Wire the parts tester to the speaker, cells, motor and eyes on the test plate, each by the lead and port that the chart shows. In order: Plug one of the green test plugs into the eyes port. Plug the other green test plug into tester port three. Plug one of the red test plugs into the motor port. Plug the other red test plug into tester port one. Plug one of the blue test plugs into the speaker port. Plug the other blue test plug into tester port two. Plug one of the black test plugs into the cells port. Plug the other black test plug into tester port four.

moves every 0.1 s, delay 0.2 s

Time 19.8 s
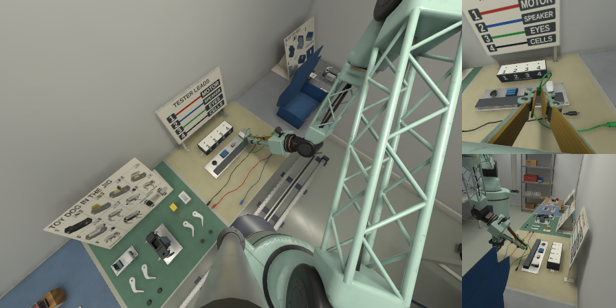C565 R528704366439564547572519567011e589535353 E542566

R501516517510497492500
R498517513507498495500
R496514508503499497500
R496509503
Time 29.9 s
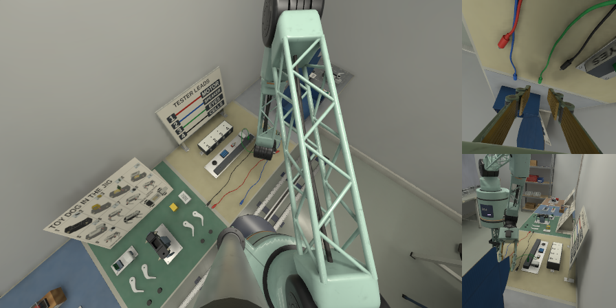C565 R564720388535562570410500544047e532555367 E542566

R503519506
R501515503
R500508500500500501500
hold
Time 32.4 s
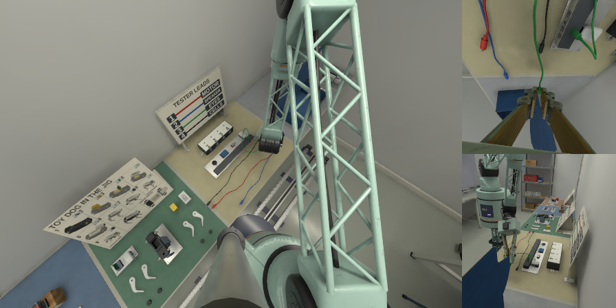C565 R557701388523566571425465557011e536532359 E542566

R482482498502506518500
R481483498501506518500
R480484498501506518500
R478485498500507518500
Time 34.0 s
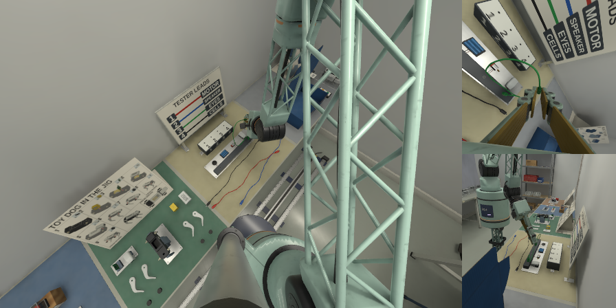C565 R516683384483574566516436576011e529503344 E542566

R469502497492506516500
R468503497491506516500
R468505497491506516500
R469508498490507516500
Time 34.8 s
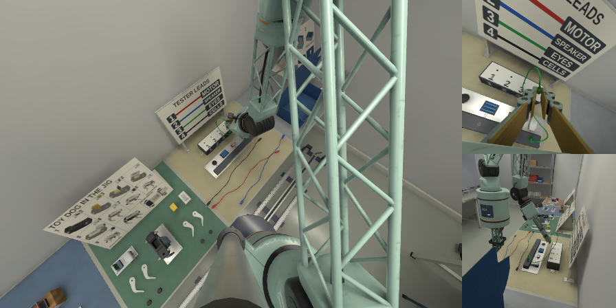C565 R490688383463576553555472579011e520505344 E542566

R476524504488508511500
R480528505490507509500
R485529506492505507500
R490524506495502504500
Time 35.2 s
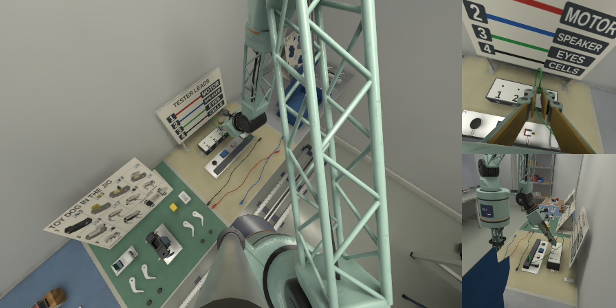C565 R480698385457579545567494574011e516513348 E542566

R495517504498501502500
R498509502
hold
hold
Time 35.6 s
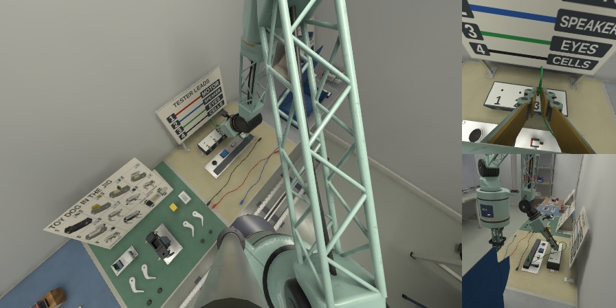C565 R477705387455579542568500573011e514521352 E542566

hold
hold
hold
R500506499498500501500
R500512499497499502500
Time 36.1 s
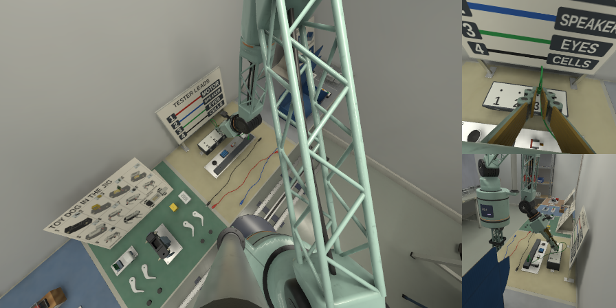C565 R477705387455579543568500573011e514521352 E542566

R500512500
R500508500
R500507499499500500500
R500507500
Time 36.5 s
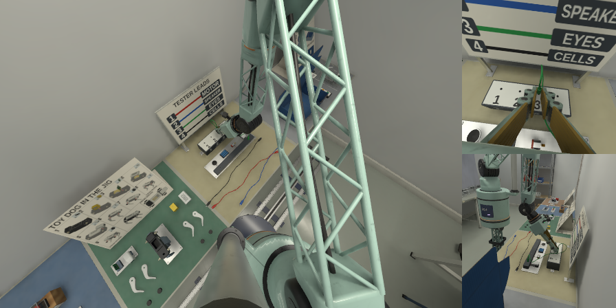C566 R477709386453579540568503573011e516525354 E542566

R500505500
hold
hold
hold
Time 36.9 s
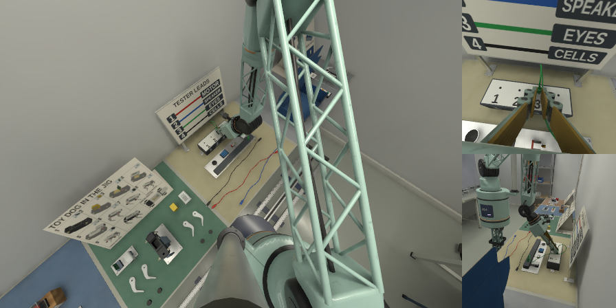C565 R477711387453579540568503573011e516527355 E542566

R500505499
R500507499
R500508499
R500509499499500499500
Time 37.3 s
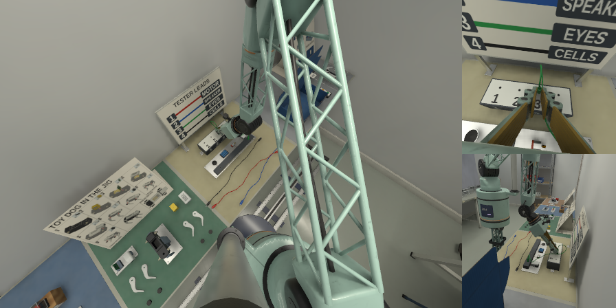C565 R477712387453579540568503573011e516527356 E542566

hold
hold
R499502500
R499500500
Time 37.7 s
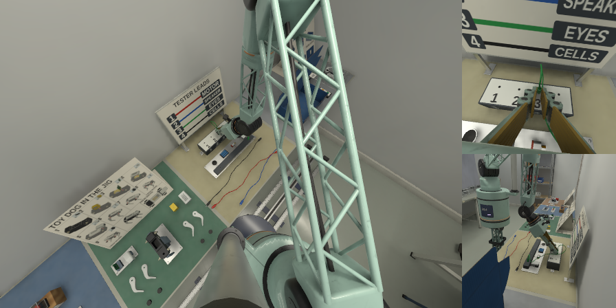C565 R477712387454579541568502573011e515528356 E542566

R500499499
R500499499
hold
hold
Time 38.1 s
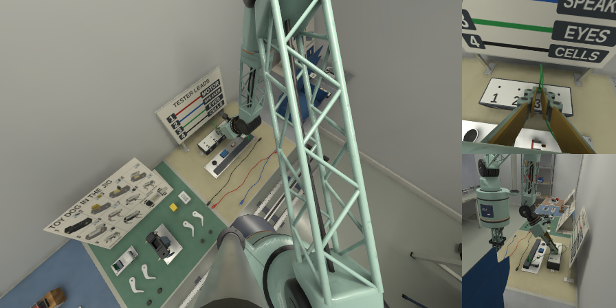C565 R477712386454579540568502573011e515527355 E542566

R500501500
R500503499500500500516
hold
R500502499500500500500
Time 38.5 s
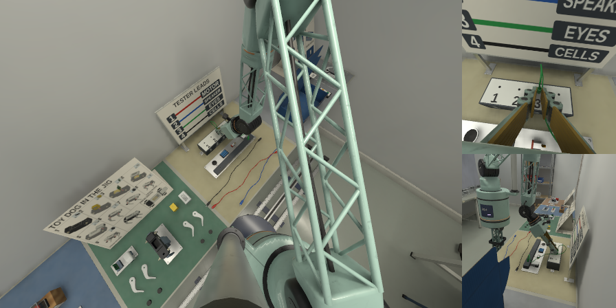C565 R477712387454579540568503573011e515527355 E542566

hold
hold
R500502501
hold
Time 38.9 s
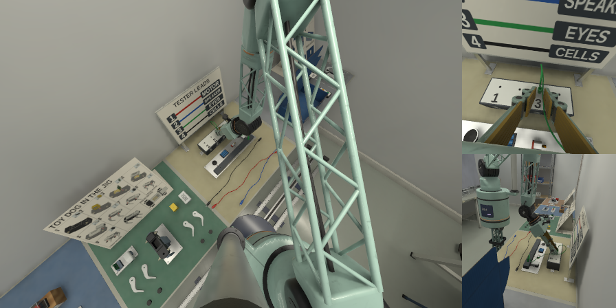C565 R477712386454579540568503573027e515527355 E542566

hold
hold
R508488494
R516474486
R523461481
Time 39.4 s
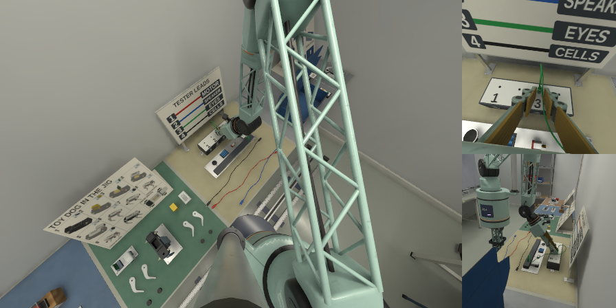C565 R477712386454579540568503573027e516526355 E542566

R524457479
R522452483
R516448485499500501500
R507452486497502503500
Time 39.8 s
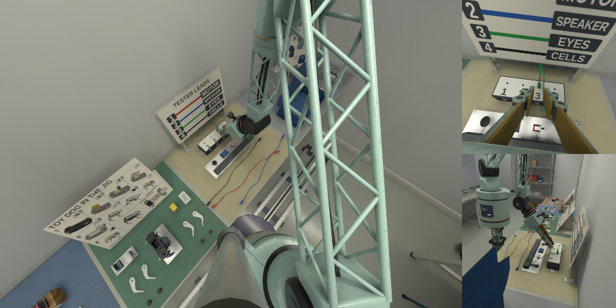C566 R486696378454579541568502573028e525508346 E542566

R500459483495504505500
R497475478491507507500
R497491474487509508500
R497502473485510508500
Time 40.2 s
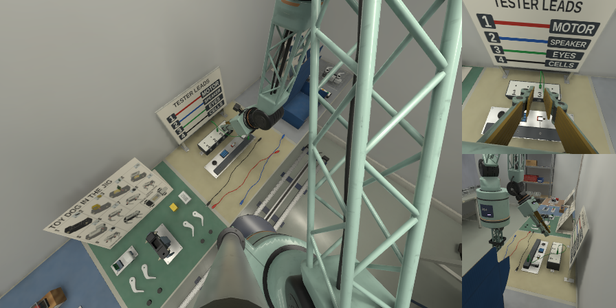C565 R489676371453579540572508569028e529491335 E542566

R498503472485511508500
R498503471484511508500
R498503472484510508500
R498504473484510507500
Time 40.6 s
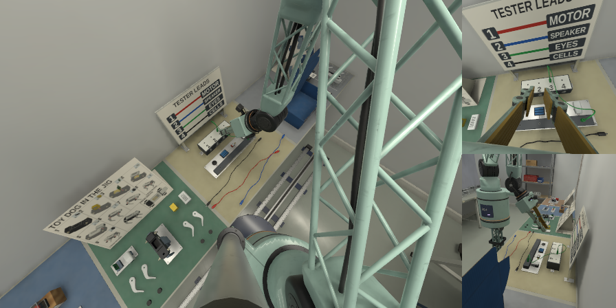C565 R488676359450580532580529552028e530490334 E542566

R498504471484510506500
R498503471484510506500
R498503472484510505500
R498505471483511505500
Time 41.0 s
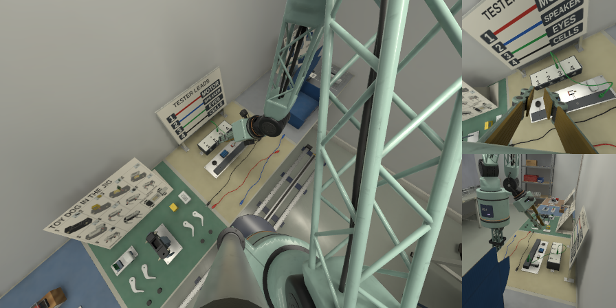C565 R487678347446581523583547530028e532491335 E542566

R497507471483510504500
R498508472483510503500
R498509472483510503500
R498510472483510503500
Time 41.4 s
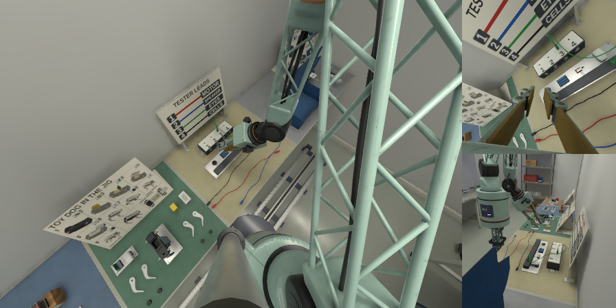C565 R486680335444582513583556504028e532494337 E542566

R499512472483509502500
R499513472482509502500
R499514473482509501500
R499515474482509500500
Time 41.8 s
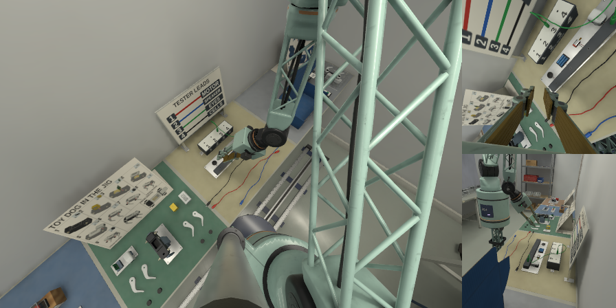C565 R485684323442582502579557478028e533500342 E542566

R499516473482509500522
R499517473483509500500
R499517472483509499500
R498517472482509498500
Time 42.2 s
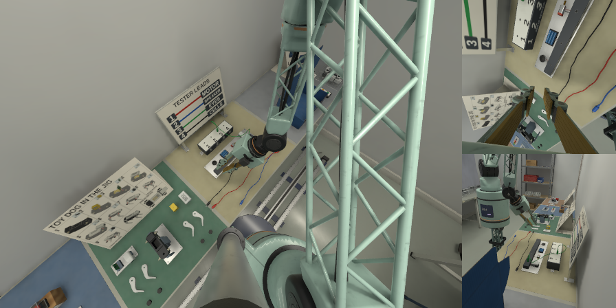C565 R485691312441580490574549453028e533510348 E542566

R498518472482508498500
R498519472482507497500
R498520471482507496500
R496521470482507496500
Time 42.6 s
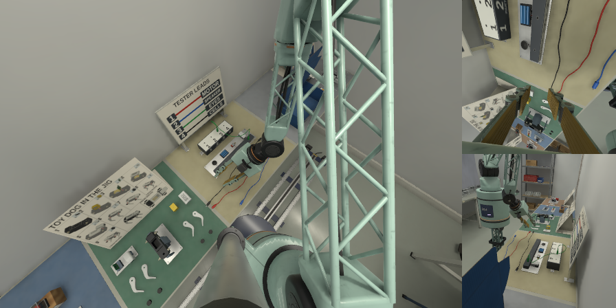C565 R484698300440577478567532433050e531522355 E542566

R495523469483506496500
R494524469485503495500
R493524471488501496500
R493519478492499497500
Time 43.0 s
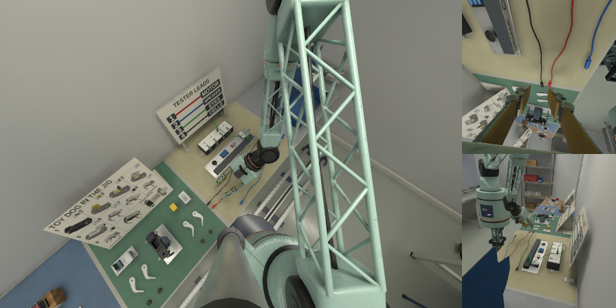C565 R482708287442573465560510421050e526538361 E542566

R495514487496498499500
R497506494
R500502498
R500500499500500499500
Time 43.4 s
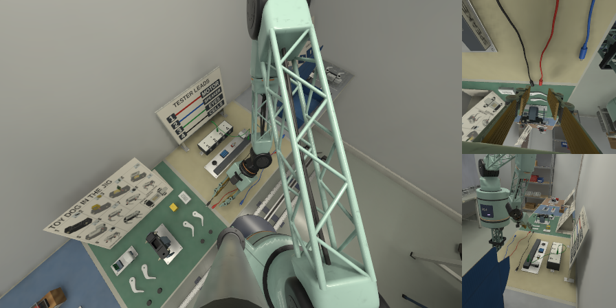C565 R479715279444571457561500421050e520548364 E542566

hold
hold
hold
R494508495500499500478
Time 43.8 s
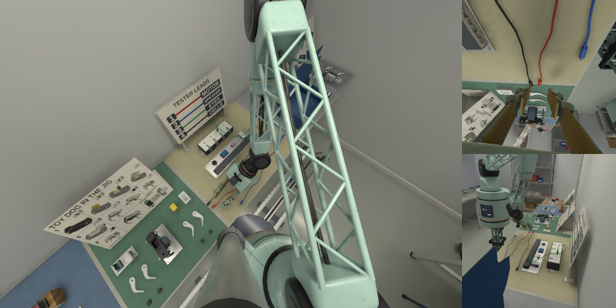C565 R479715279445571456561499421050e519548364 E542566

R488517489
R485524488
R489525490
R493521495501501501500
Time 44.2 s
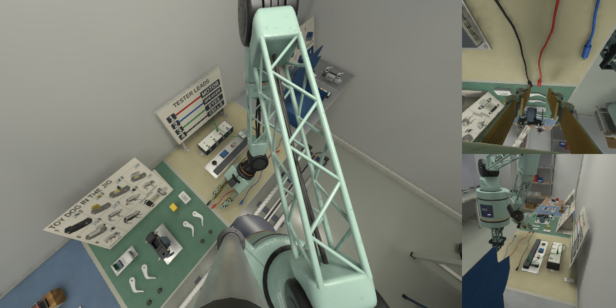C566 R476720276445571456562499422038e512556364 E542566

R497516498
R500508499
hold
hold
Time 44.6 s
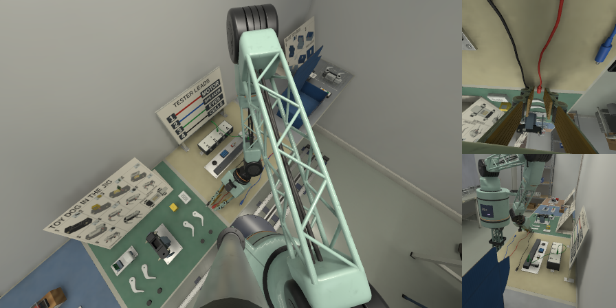C565 R473728274444570456562500421028e509565366 E542566

R500501500500500499490
R500501500500500500490
R500501499500500500490
hold
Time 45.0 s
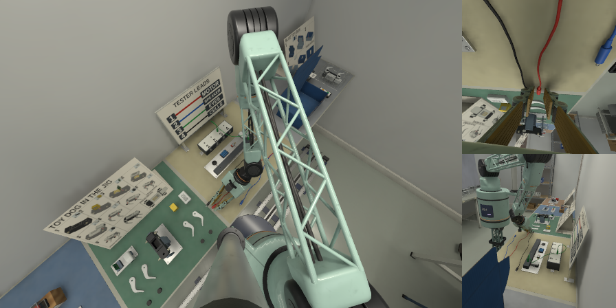C565 R473728274445571456562500421028e509564366 E542566

R499501500500500500491
R499501500500500500491
R499501500500500500491
R499501500500500500487
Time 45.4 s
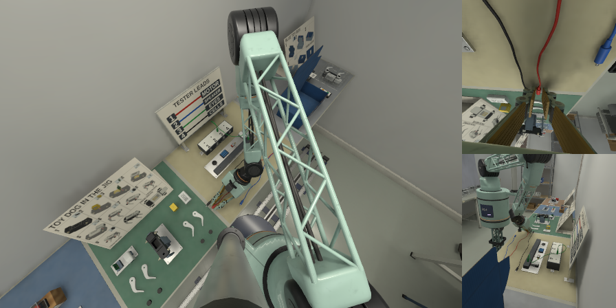C565 R473728274444571456562500421017e509565366 E542566

hold
hold
hold
hold
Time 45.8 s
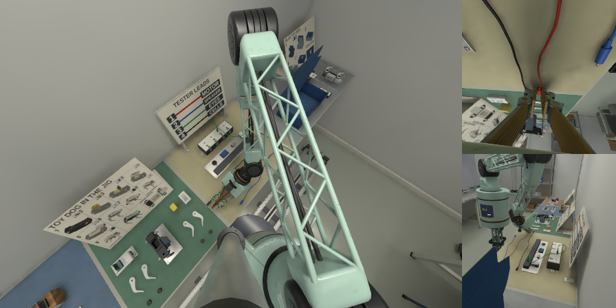C565 R473728274444571456561500421011e509565366 E542566

R502488503
R505475507501500500500
R509466518506500502500
R510466530510500505500
R512471533513498508500
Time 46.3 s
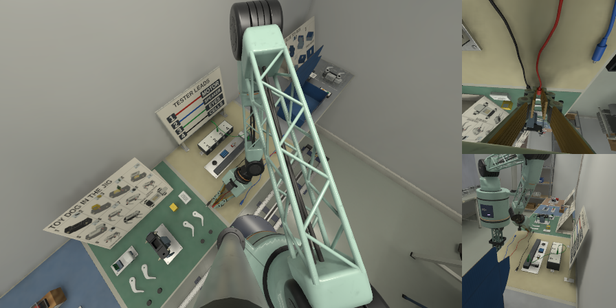C565 R475721276444572458561502421011e513553365 E542566

R511478531516496509500
R511485530517495509500
R512487529517495508500
R513488529518495506500
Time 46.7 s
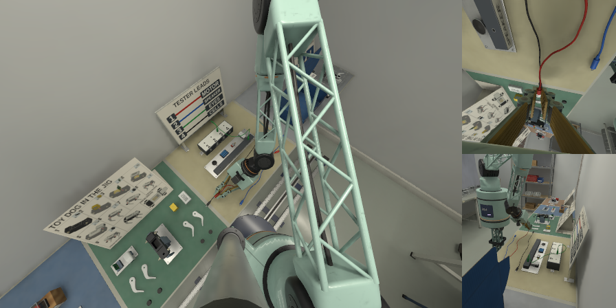C566 R479710289438573471563524426011e529540362 E542566

R513490528518495505500
R513492528518494504500
R513493528518494504500
R513493527518494503500
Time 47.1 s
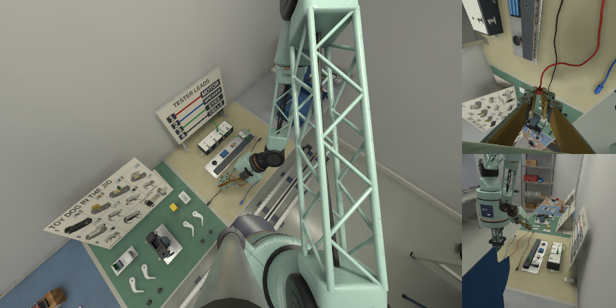C565 R485705301434573484566547441011e542534360 E542566

R513493526519494502500
R513494525519494501500
R513495525518493500500
R513496524518493499500
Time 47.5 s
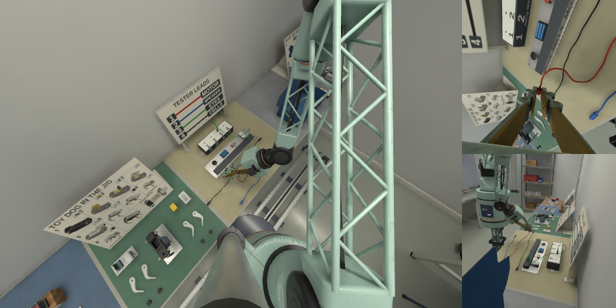C565 R491702313432573497569562463011e552530358 E542566

R513497523518493499500
R513497523518493498500
R513497523518493497500
R512498521517492497500
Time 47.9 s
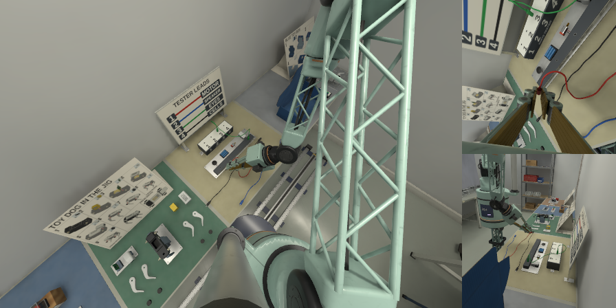C565 R497701323433573509573568489011e559528357 E542566

R512499521517492496500
R512499521517492496500
R511500521517492495500
R511501521517492494500
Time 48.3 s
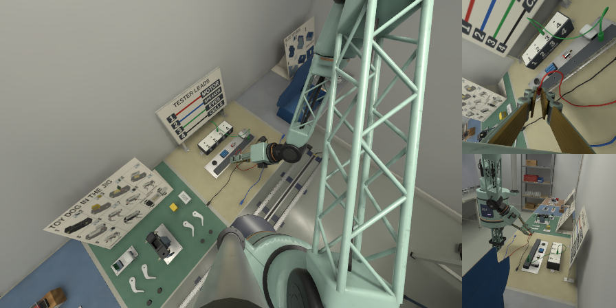C565 R502700332434573518576564515011e564527355 E542566

R512501520517492494500
R512501519516492494500
R511502519516492494500
R510503519516492493500
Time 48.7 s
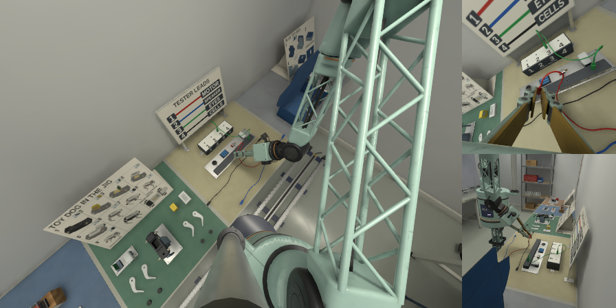C565 R507700340437573528576551540011e567527355 E542566

R510503518516491492500
R509504518515491492500
R508506518515491491500
R508508517514491491500
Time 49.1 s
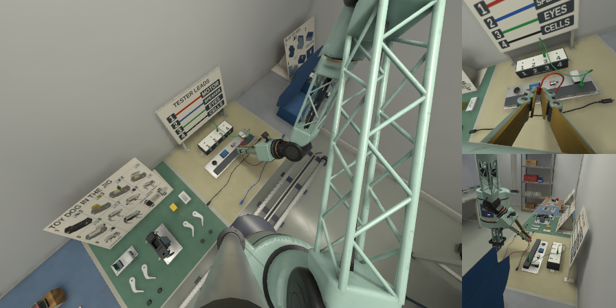C565 R511701348440572536574531560011e569529356 E542566

R507509516514491491500
R503513514512492492500
R500517512510493493500
R497518507506495496500
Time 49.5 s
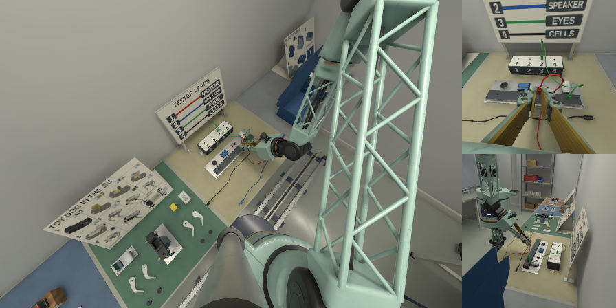C565 R515705355444571542566509574011e569534358 E542566

R496515503502498498500
R496509500
R498504500500500499500
hold
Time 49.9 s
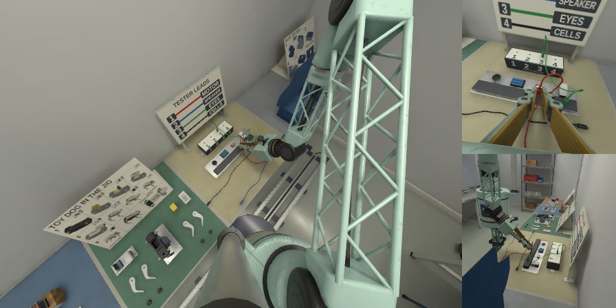C565 R513712358444571543562501579011e567541361 E542566

hold
hold
R500506500
R500512500
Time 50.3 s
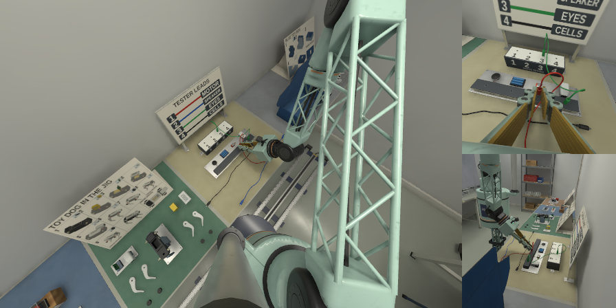C565 R513712358445572543562500579011e566540361 E542566

R500512500
R500509500
R500507500
R500507500
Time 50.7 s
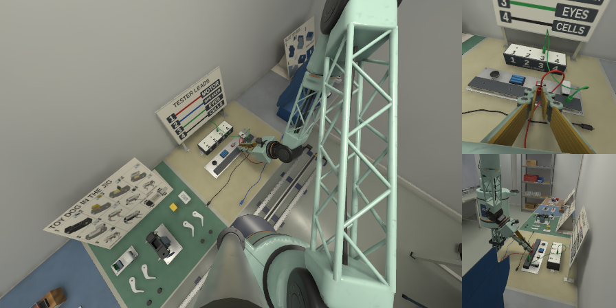C565 R513717358445571543561500579011e567546362 E542566

R501505500
hold
R500503500
hold
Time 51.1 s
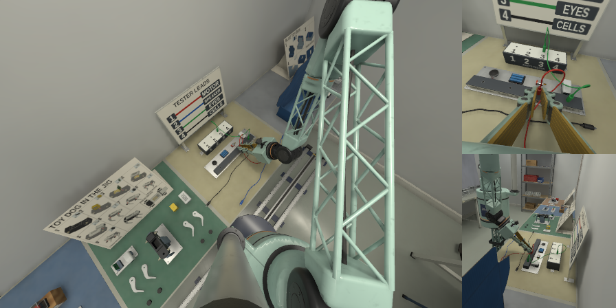C565 R513718358444571543561500579011e568548363 E542566

hold
R500505500
R500507500
R500508500
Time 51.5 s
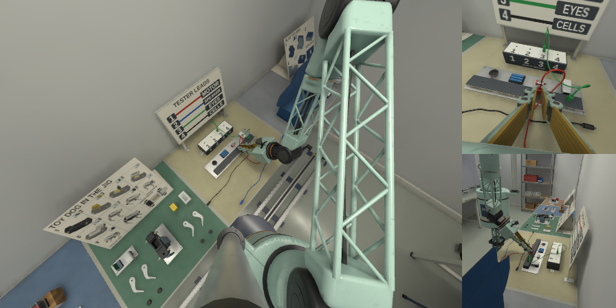C565 R513718358444571543561500579011e567548363 E542566

R500509500
hold
hold
hold
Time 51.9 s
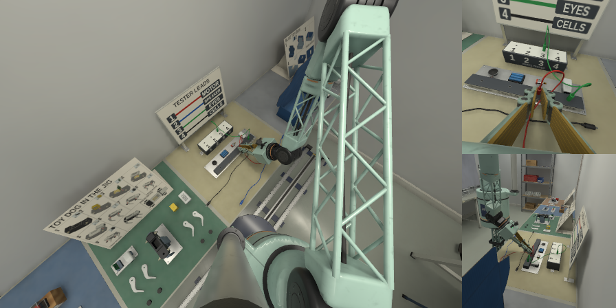C565 R513719358444570544562500579011e568550364 E542566

hold
R499502500
R499499500
hold
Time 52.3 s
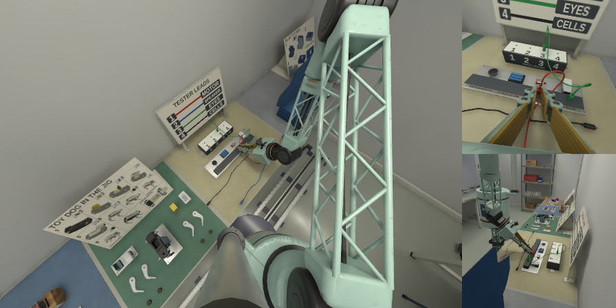C565 R513719358444571544562500579011e568550363 E542566

R500499500
hold
hold
R500500500
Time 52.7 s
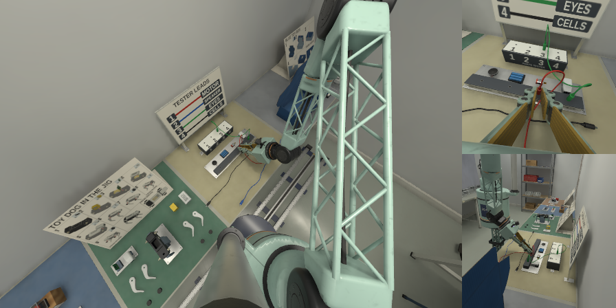C565 R513719358445572543562500579011e566548363 E542566

R500502500500500501516
R500501500
R500501500500500500500
hold
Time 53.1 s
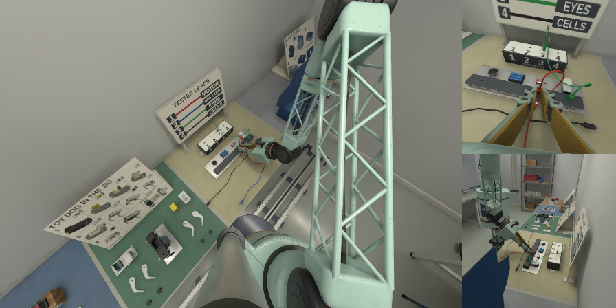C565 R513719358444571543562501579012e567549363 E542566

hold
hold
hold
hold
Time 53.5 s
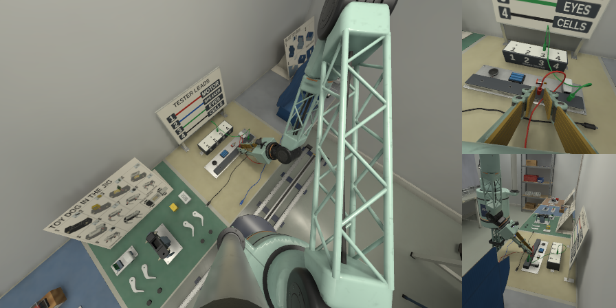C565 R513719358445571543561500579027e567549363 E542566

R509489493
R519477488
R528469490502500498500
R530471499504500495500
R525480507505499490500
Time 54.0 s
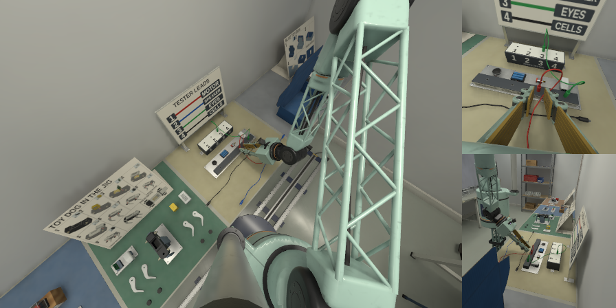C565 R520711355446572544562498578028e575541359 E542566

R518487511507497485500
R512492514507496482500
R511493513507496481500
R511493512506496481500
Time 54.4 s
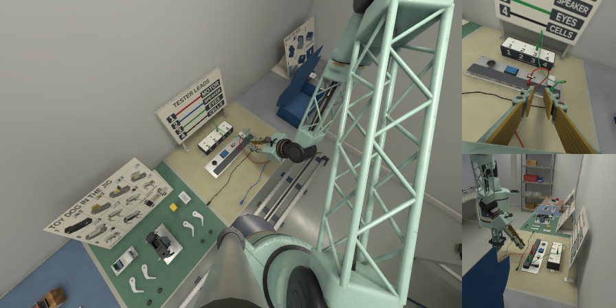C566 R529705358458576549557480580028e573529354 E542566

R509494512506496482500
R509494511506496481500
R510495509505496480500
R509496508504496480500
